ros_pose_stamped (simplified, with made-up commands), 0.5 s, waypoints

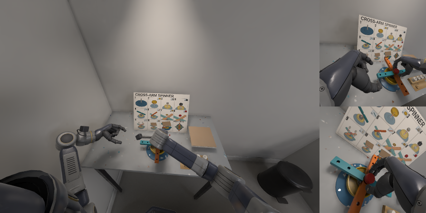R 482 83 96, 0 -1 -100, 100 8 0, 34, tips 15 21 124, 24 71 125, 7 70 125, -10 41 59, -22 40 53. L 425 283 193, 8 -80 -59, -100 -10 0, 41, tips 15 -8 125, 15 -85 126, 6 -43 74, -10 -41 66, -21 -39 60. Base. Camera 117 15 710, 75 12 -65, 16 -99 0
right_pose: {position: {x: 0.4822, y: 0.0828, z: 0.0956}, orientation: {x: 0.678, y: 0.735, z: -0.003, w: 0.000}}
right_gripper: {position: 0.0341}
right_thumb: {thumb_x: 0.0151, thumb_y: 0.0215, thumb_z: 0.1239}
right_index: {index_x: 0.0241, index_y: 0.0706, index_z: 0.1251}
right_middle: {middle_x: 0.0069, middle_y: 0.0705, middle_z: 0.1249}
right_ring: {ring_x: -0.0096, ring_y: 0.0414, ring_z: 0.0589}
right_little: {little_x: -0.0216, little_y: 0.0400, little_z: 0.0534}
left_pose: {position: {x: 0.4249, y: 0.2828, z: 0.1927}, orientation: {x: 0.660, y: -0.600, z: 0.336, w: 0.304}}
left_gripper: {position: 0.0408}
left_thumb: {thumb_x: 0.0151, thumb_y: -0.0084, thumb_z: 0.1247}
left_index: {index_x: 0.0147, index_y: -0.0852, index_z: 0.1256}
left_middle: {middle_x: 0.0057, middle_y: -0.0431, middle_z: 0.0738}
left_ring: {ring_x: -0.0100, ring_y: -0.0406, ring_z: 0.0663}
left_little: {little_x: -0.0211, little_y: -0.0392, little_z: 0.0597}
base: {forward: 0.0000, left: 0.0000, turn_left: 0.000}

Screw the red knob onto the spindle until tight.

right_pose: {position: {x: 0.4823, y: 0.0827, z: 0.0961}, orientation: {x: 0.236, y: 0.972, z: -0.001, w: -0.002}}
right_gripper: {position: 0.0344}
right_thumb: {thumb_x: 0.0153, thumb_y: 0.0217, thumb_z: 0.1244}
right_index: {index_x: 0.0241, index_y: 0.0703, index_z: 0.1250}
right_middle: {middle_x: 0.0070, middle_y: 0.0706, middle_z: 0.1249}
right_ring: {ring_x: -0.0096, ring_y: 0.0400, ring_z: 0.0625}
right_little: {little_x: -0.0214, little_y: 0.0395, little_z: 0.0575}
left_pose: {position: {x: 0.4248, y: 0.2830, z: 0.1925}, orientation: {x: 0.660, y: -0.600, z: 0.335, w: 0.303}}
left_gripper: {position: 0.0413}
left_thumb: {thumb_x: 0.0150, thumb_y: -0.0085, thumb_z: 0.1247}
left_index: {index_x: 0.0147, index_y: -0.0854, index_z: 0.1256}
left_ring: {ring_x: -0.0101, ring_y: -0.0403, ring_z: 0.0659}
left_little: {little_x: -0.0208, little_y: -0.0392, little_z: 0.0598}
base: {forward: -0.0002, left: -0.0004, turn_left: 0.000}
